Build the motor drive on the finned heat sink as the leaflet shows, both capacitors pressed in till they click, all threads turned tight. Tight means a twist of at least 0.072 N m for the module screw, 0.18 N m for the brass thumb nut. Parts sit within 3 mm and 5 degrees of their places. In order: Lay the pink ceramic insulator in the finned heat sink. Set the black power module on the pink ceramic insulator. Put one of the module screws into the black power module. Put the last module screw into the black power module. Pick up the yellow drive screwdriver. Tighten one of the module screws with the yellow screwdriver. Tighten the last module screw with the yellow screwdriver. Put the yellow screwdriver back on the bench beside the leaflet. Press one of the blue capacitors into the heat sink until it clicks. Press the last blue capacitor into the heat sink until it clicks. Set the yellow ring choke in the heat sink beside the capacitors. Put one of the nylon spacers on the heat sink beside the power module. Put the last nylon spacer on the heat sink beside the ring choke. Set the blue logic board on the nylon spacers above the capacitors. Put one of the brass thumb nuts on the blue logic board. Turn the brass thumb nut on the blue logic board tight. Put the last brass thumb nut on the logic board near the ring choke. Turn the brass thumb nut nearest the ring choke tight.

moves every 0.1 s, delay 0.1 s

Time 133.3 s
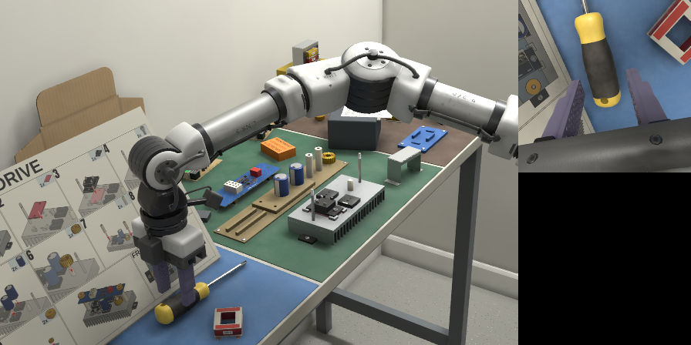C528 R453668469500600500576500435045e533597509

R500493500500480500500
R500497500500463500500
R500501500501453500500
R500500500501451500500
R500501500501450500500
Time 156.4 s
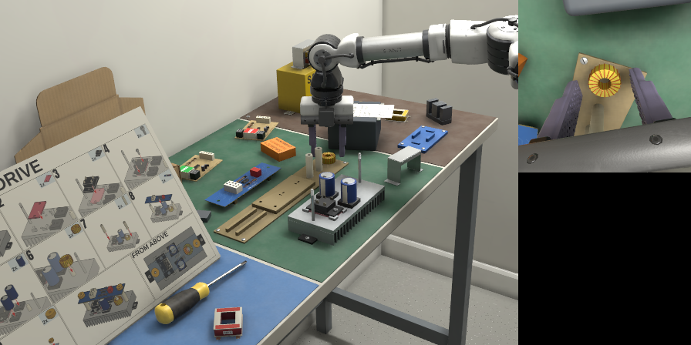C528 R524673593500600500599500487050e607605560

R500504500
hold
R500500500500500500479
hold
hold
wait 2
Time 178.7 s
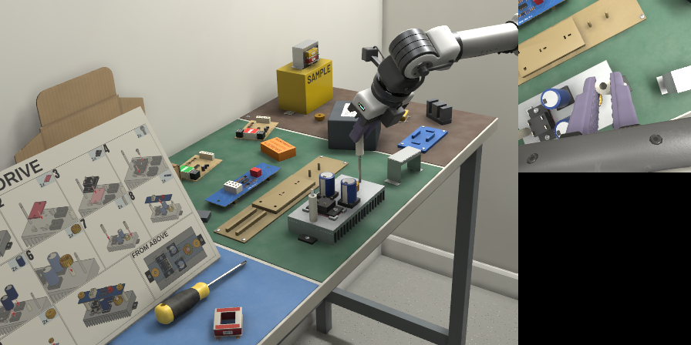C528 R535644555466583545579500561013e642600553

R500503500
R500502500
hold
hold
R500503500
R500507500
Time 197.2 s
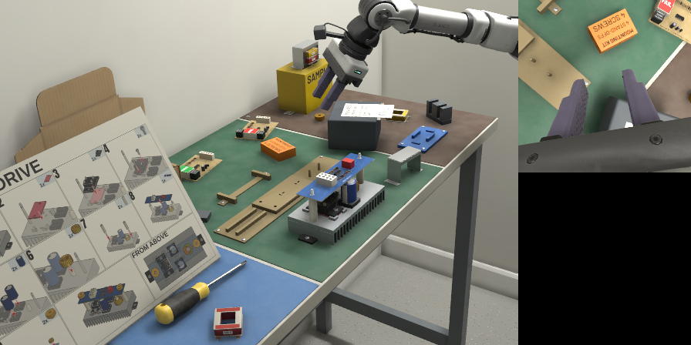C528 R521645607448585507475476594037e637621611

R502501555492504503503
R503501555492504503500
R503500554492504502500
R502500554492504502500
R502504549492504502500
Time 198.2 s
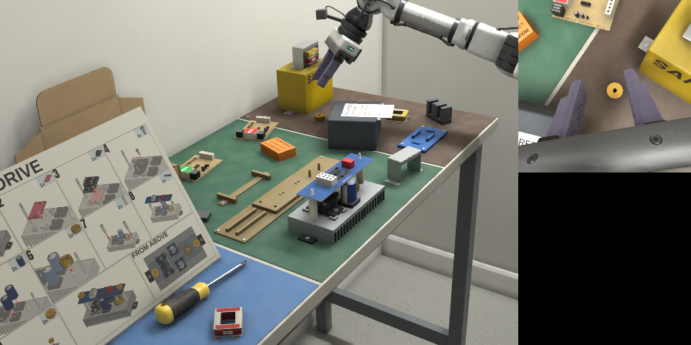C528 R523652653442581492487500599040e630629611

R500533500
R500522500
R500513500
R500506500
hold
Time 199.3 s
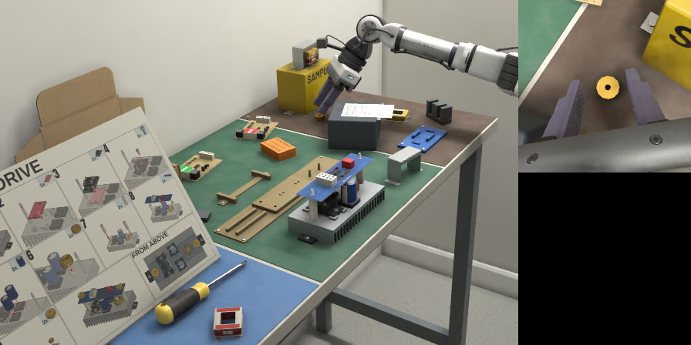C528 R523670653442581493487500599043e631639610

R500511501
R500508500
R500505500
R500502500
hold
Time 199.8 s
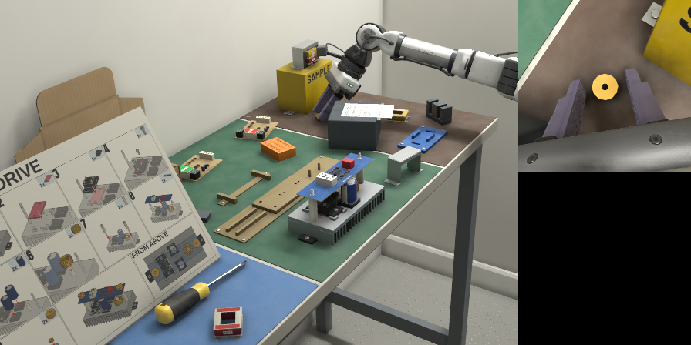C528 R523675654442581493487500599043e631641609

R500500500499500499478
hold
R500500500500500500500
hold
hold
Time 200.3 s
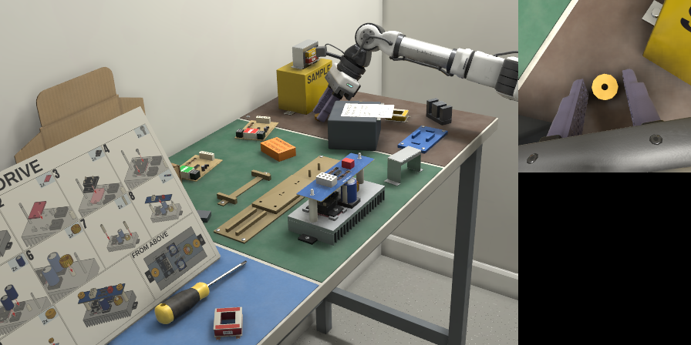C528 R523675654443581492487500599030e631641609

hold
hold
R500500500500500500495
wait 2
R500496500
R500490500
R500478500
R500467500
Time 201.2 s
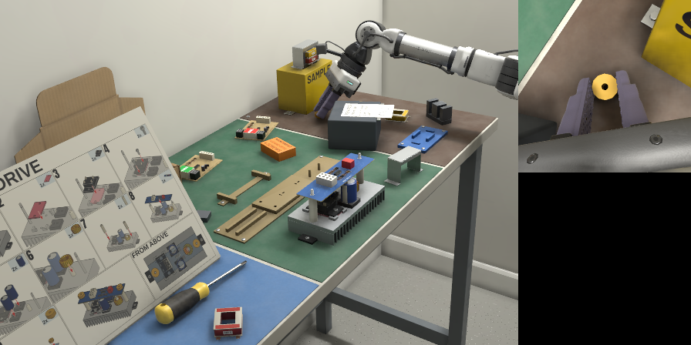C528 R523673654442581492487500599025e631640609

R500458500
R500455499
R499455498
R499458494
R498467483
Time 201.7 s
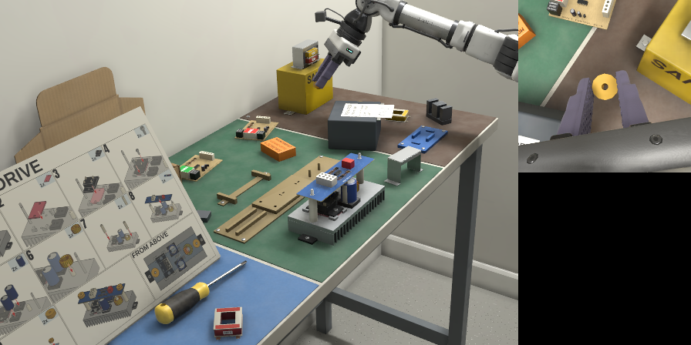C528 R523651653442581492487500599025e629629611

R497479471
R496491458
R495498449
R495501444
R495502444e508507499
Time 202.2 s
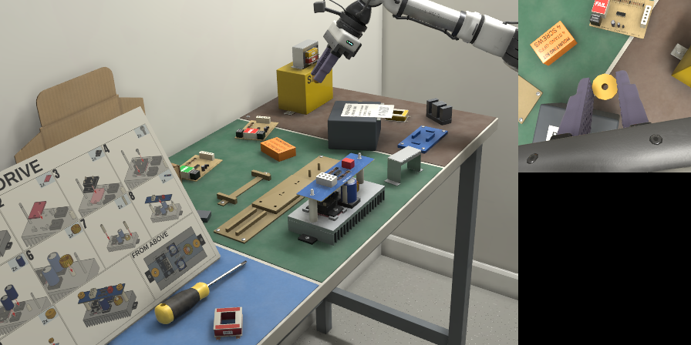C528 R521643637442581493487499599025e634626611

R495502444e504505500
R494501444499499500500
R494503444
R494499445
R495501444
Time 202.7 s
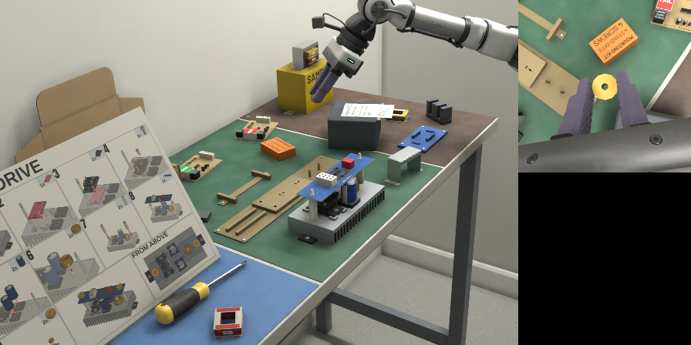C528 R518644609442581493487500599025e636627611

R495501444
R495502445
R495501445
R494501444e478493500
R494501444e473493499
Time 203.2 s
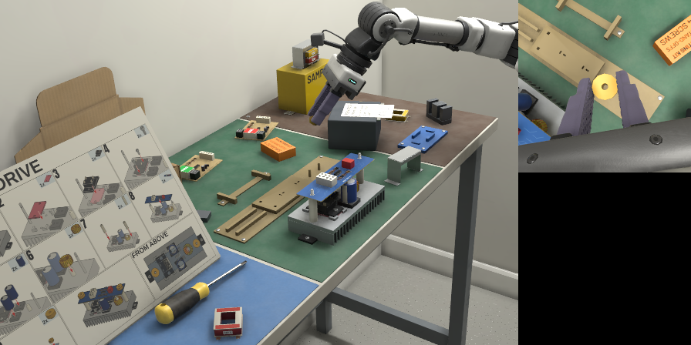C528 R515644577442581493487500599025e631623611

R495501445
R495501445
R495501445
R495501445
R495501445
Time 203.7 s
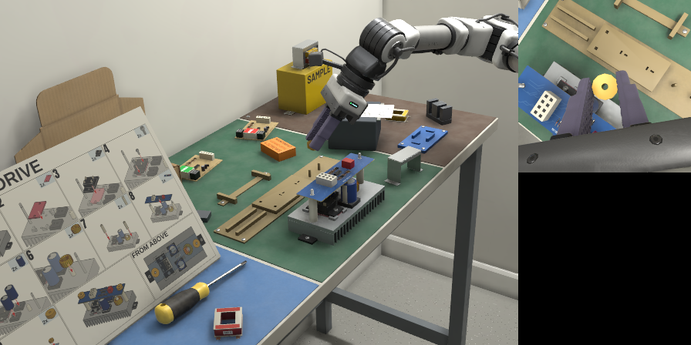C528 R512645548442581493487500599025e615618609

R495501446
R495503450
R496505457
R497506471
R498505484
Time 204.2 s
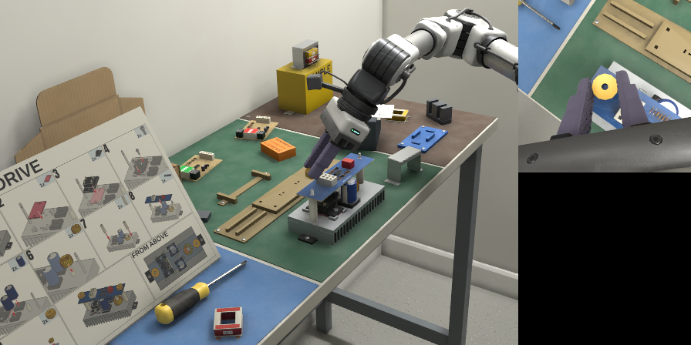C528 R509646523442581492487500599025e595611603

R499503494
hold
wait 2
R500502501500500499500
R500504501
R500506500
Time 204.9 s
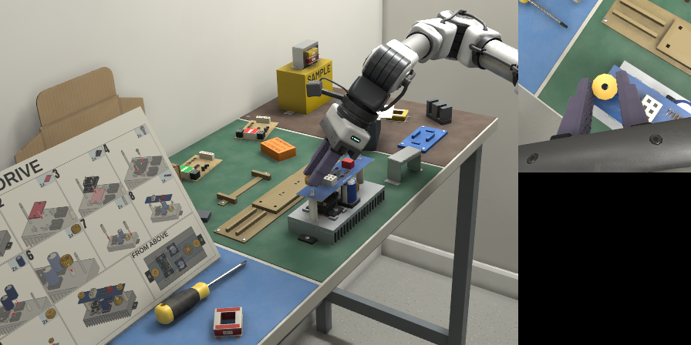C528 R509648521442581492487500599025e591611601

R500508500
R500508500
R500508501
R500506500
R500504500
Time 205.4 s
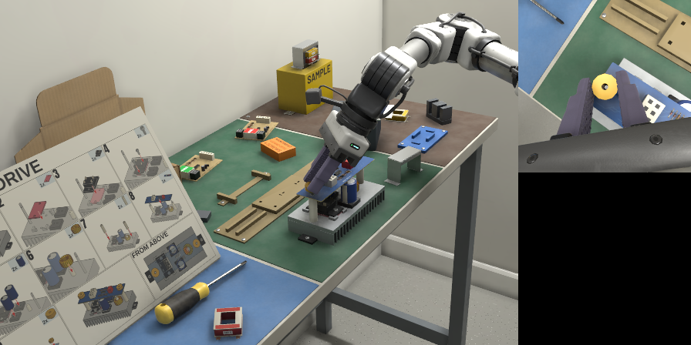C528 R509651521443582492487500599025e591613601

hold
hold
R500500500500500500500
hold
hold
hold
R500500500500500500510
R500500500500500500508
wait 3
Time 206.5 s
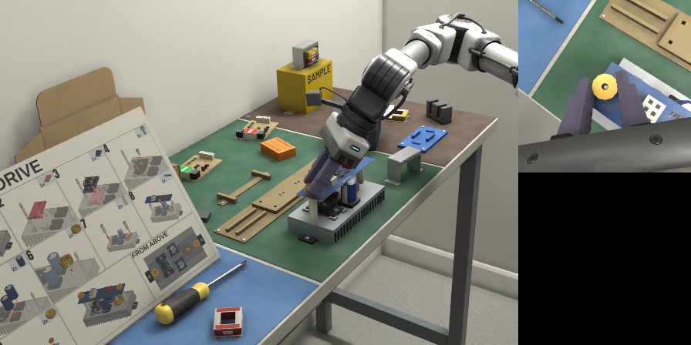C528 R509652521442581492487500599027e591613601

hold
R500501500500500498500
R500502500500500495500
R500503500501500491500
R500503500502500487500
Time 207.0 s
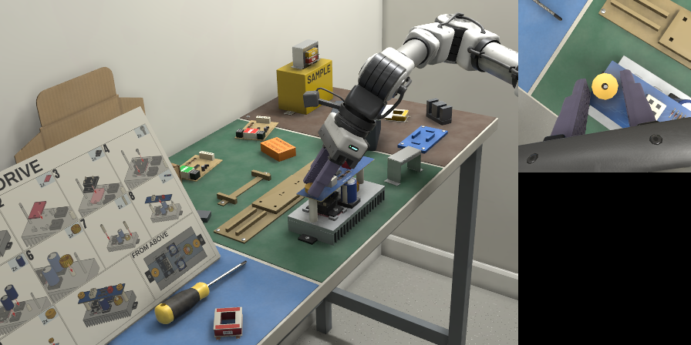C528 R509652521446584492487501599033e590613601

R500503500502500484500
R501502500502500483500
R501502500502500483500
R501501500503500483500
R501501500503500484500
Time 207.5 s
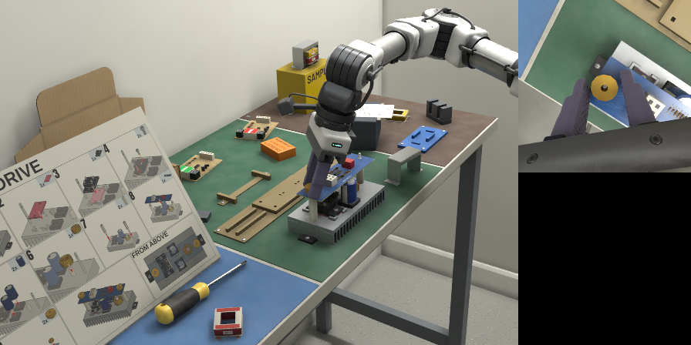C528 R509654521469595495487501599033e582608595

R501501500503500484500
R501500500502500485500
R500500500502500487500
R500500500502493490500
R500500500501474495500
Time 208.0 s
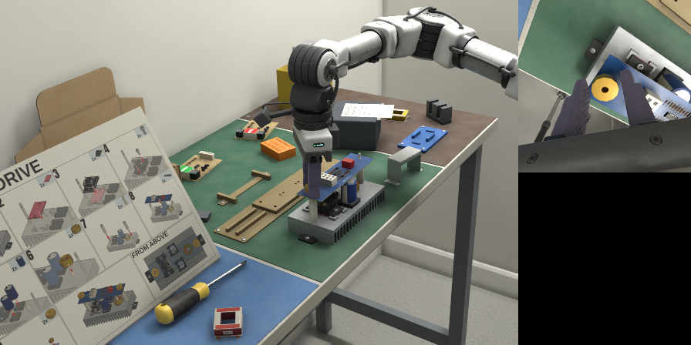C528 R510654521498600500486500599033e573605587

R500500500500457499500
R501500501500449500500
R500500500500447500500
R500500500500447500500
R500500500500448500500
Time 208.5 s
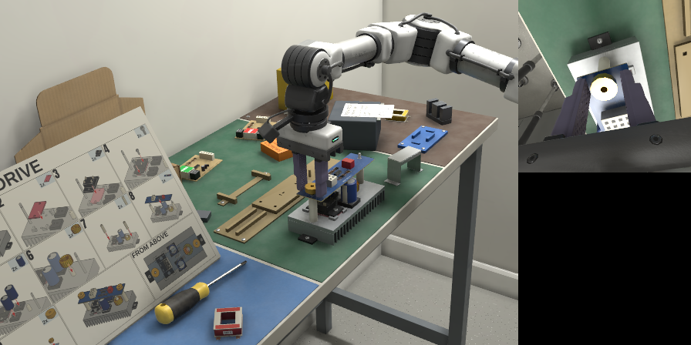C528 R510654521501600500420501560033e570608586

R500500500500448500500
R500500500499448500500e502496501
R500500500499448500500
R500500501500448500500
R500500500500447500500
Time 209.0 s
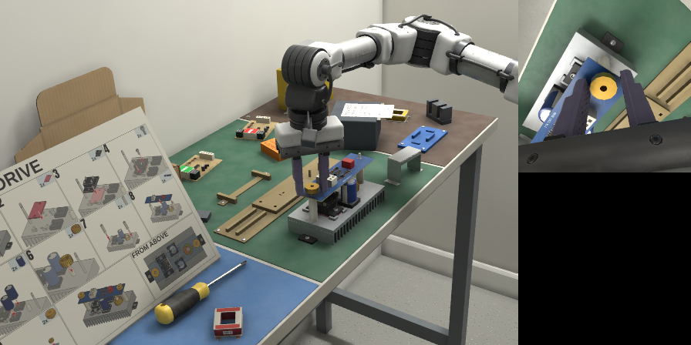C528 R510654521501600500402501482033e570609586

R500500500500448500500
R500500500500448500500e502495501
R500500500500455500500e503490501
R500500500500474500500
hold
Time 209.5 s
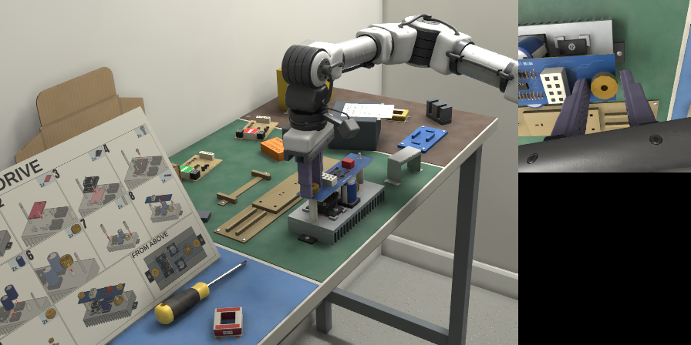C528 R510654521501600500458500409033e570609586

hold
hold
hold
R501500500500500500481
hold
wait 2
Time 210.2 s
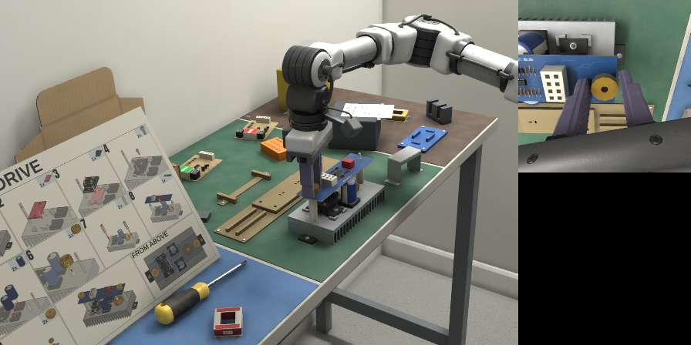C528 R510654521501600500460500408025e571608586

R500500500500504500500
R500500500500523500500
R500500500500544500500
R500500500500555500500
R500500500500558500500
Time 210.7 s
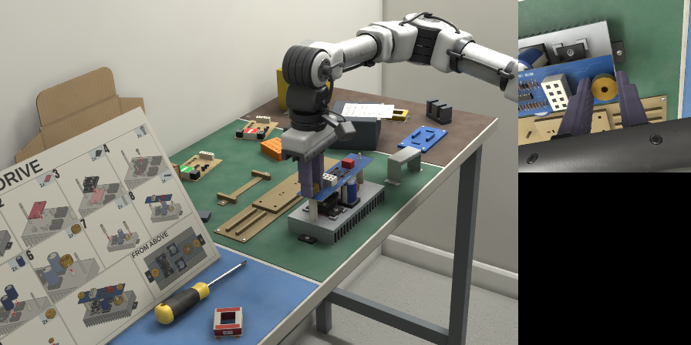C528 R510654521501600500434500425024e571607586

R500500500500558500500
R500500500500558500500
R500500500500558500500
R500500500500558500500
R500500500501558500500
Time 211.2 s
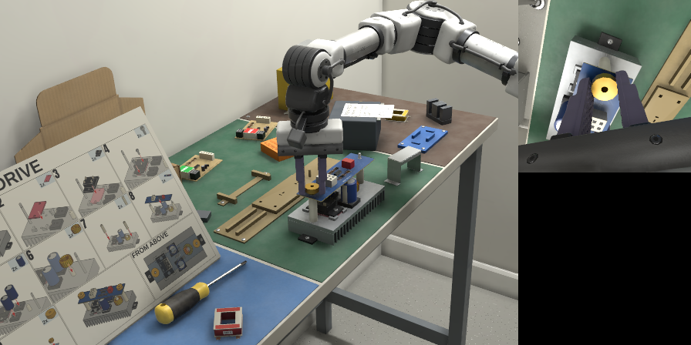C528 R510654521500600499402501517024e572601586

R500500500500559500500
R500500500500559500500
R501500500500558500500
R501500500500558499500e500499499
R501500500500558499500e499503500
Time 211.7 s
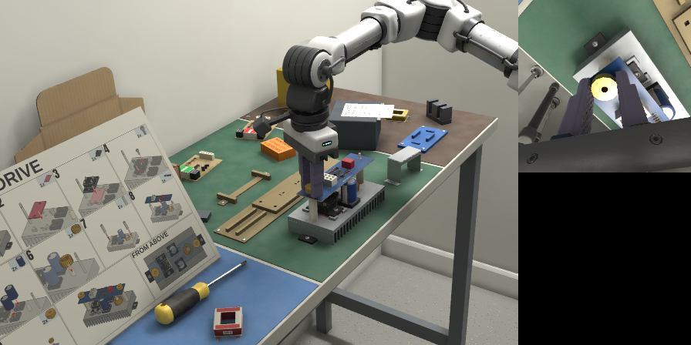C528 R510654521500600500455500589024e574593584

R501500500500558499500e499502500
R500500500500558500500e500502501
R500499500500558500500
R501499500500558500500e501496499
R501499500500558500500e499502500
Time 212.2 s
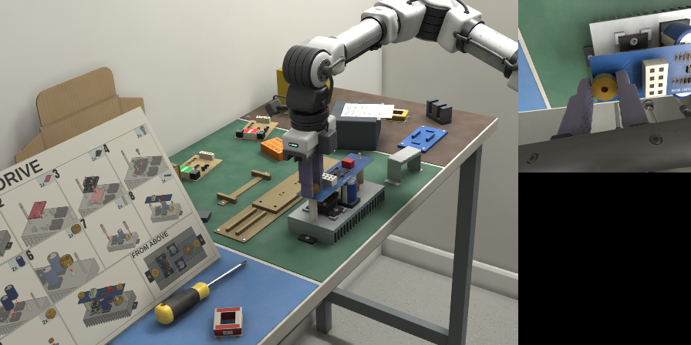C528 R510654521500600499562500579024e574593584

R501499500500558499500
R500499500500558499500e501492497
R500499500500555500500
R500499500500536500500
hold
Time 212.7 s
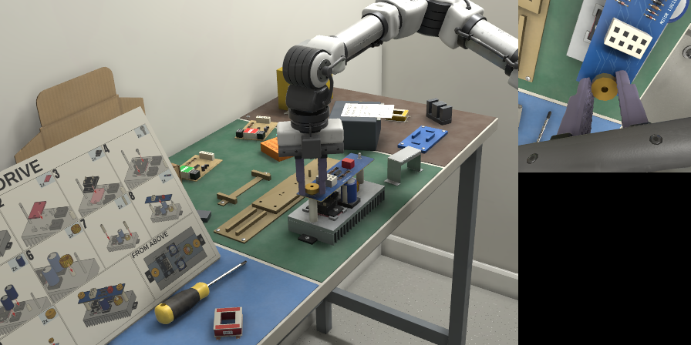C528 R510654521500600500599500489024e575590584

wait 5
R500498500
hold
hold
R500498500500500499510
R500498500500500499507
hold
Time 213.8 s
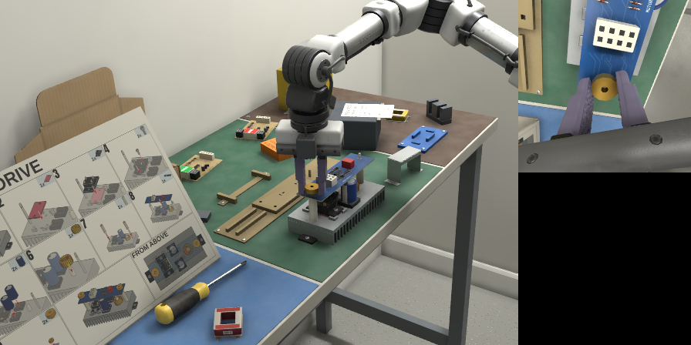C528 R510654521501600500597499477024e575589583

hold
hold
R501500500500500500500
R500501500500488500500
R500501500500466500500
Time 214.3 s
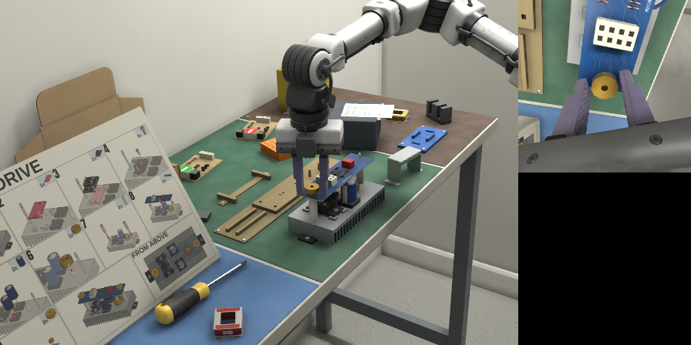C528 R510654521500600500598500478031e575589583

R500500500500449500500
R500500500500443500500
R500500500500442500500
R500500499500441500500
R500500499500441500500e496518504
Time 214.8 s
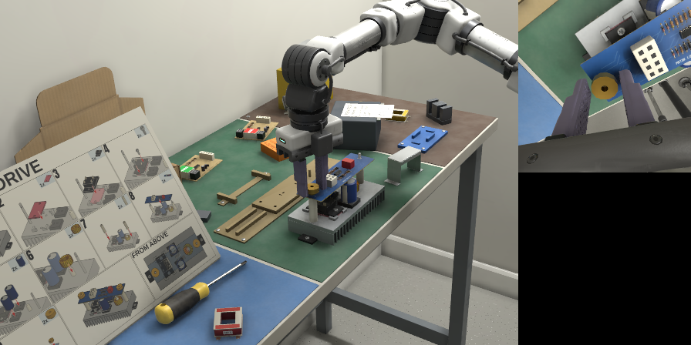C528 R510654521501600500583500555031e574595585

R500500500500442500500
R500500500499442500500
R500500500500442500500
R500500500500441500500
R500500500500441500500
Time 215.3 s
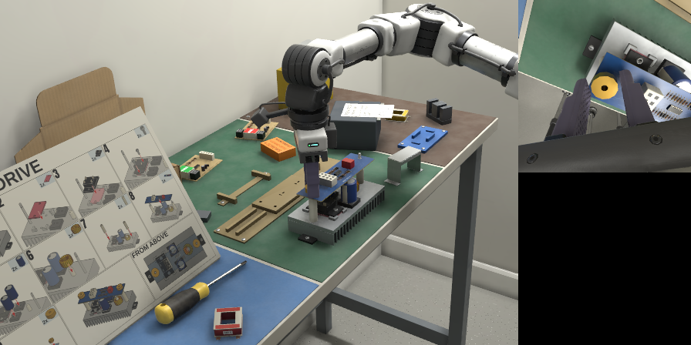C528 R510654521501600500495500600031e572603586

R500500500499442500500
R500500500500442500500
R500500500500442500500
R500500499500441500500
R500500500499441500500
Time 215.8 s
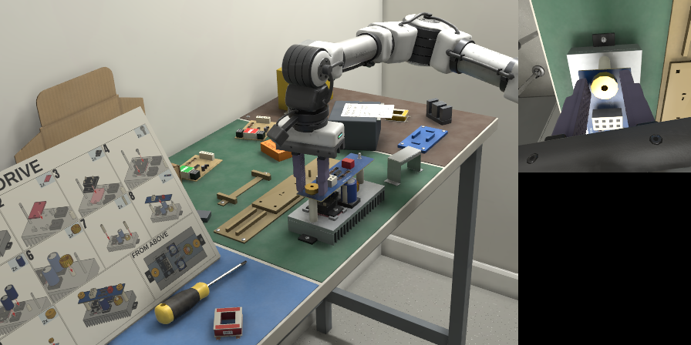C528 R510654521501600500412500547031e571608586

R500500500499442500500e501500501
R500500501500442500500
R500500500500442500500e500500500
R500501499500442500500
R500500500500442500500
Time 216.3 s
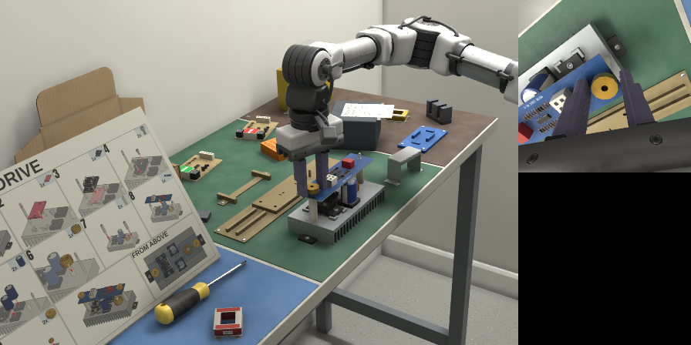C528 R510654521501600500420500439031e570609586

R500500500500441500500e502495501
R500500500500441500500
R500500500500442500500
R500500500500442500500
R500500501500454500500
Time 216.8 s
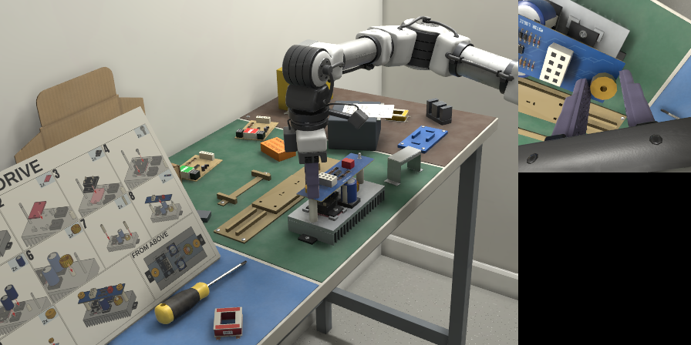C528 R510654521501600500512500401031e570610586

R500500500500476500500
hold
hold
R500500500500500500482
hold
hold
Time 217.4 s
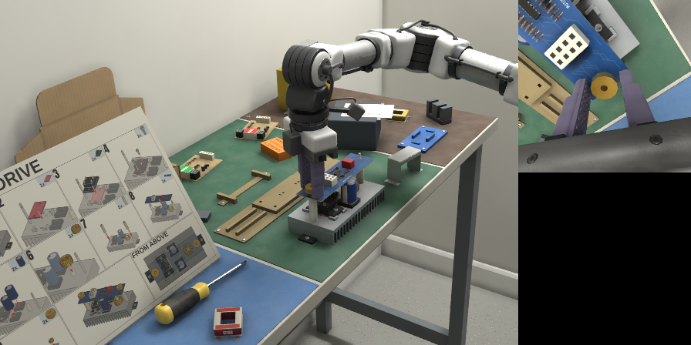C528 R510654521501600500542500409031e570611586

hold
hold
hold
R500500500500513500500
R500500500500535500500
R500500500500552500500
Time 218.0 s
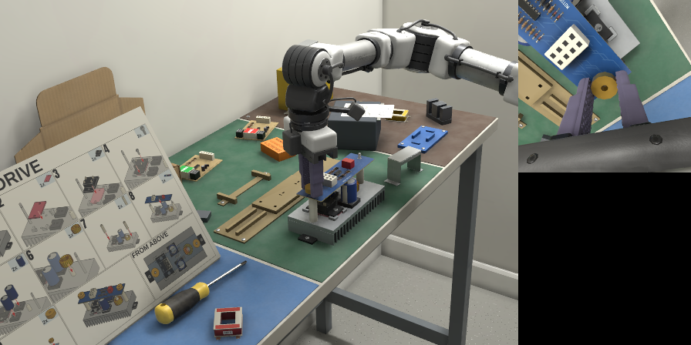C528 R510654521501600500537500407025e570611586

R500500500500558500500
R500500500500559500500
R500500500500559500500
R500500500500559500500
R500500500500559500500
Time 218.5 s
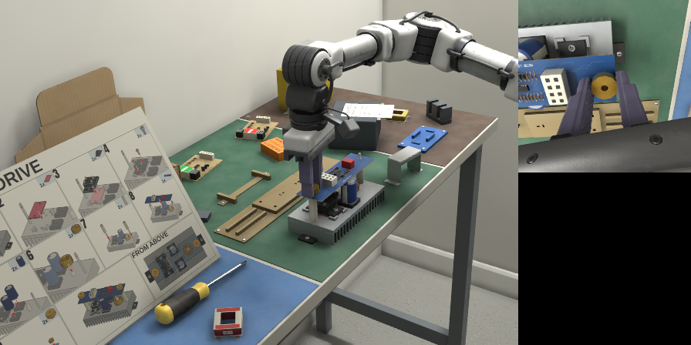C528 R510654521501600500443500418025e571606586

R500500500500559500500
R500500500500559500500
R500500500500559500500
R500500500500559500500
R500500500500559500500
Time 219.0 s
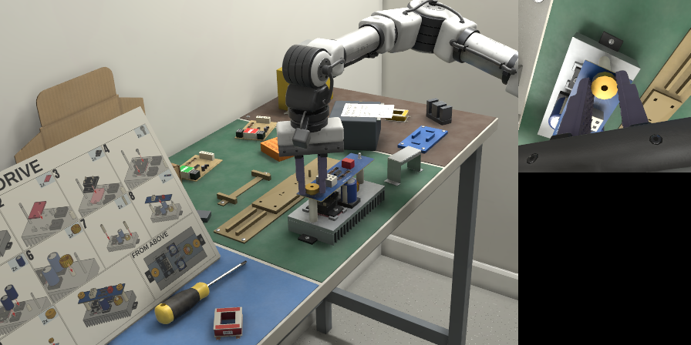C528 R510654521500600500400500508025e573600586

R500500500500559500500
R500500500500559499500
R500499500500559499500e500496498
R500499500500560500500e500501500
R500499500500560500500
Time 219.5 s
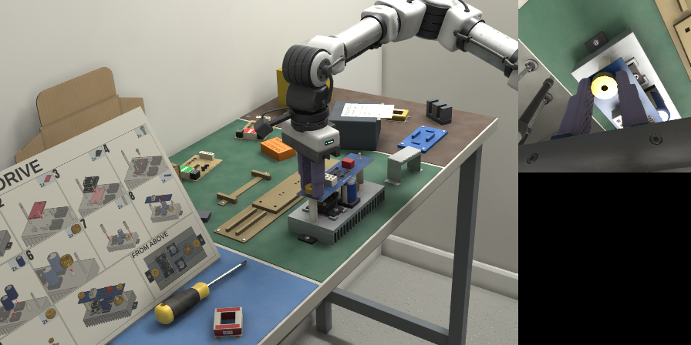C528 R510654521500600500457500590025e574594585

R500499500500559500500e499502500
R500499500500559500500
R500499500500559500500e500496498
R500499500500559500500e499502500
R500499500500559500500
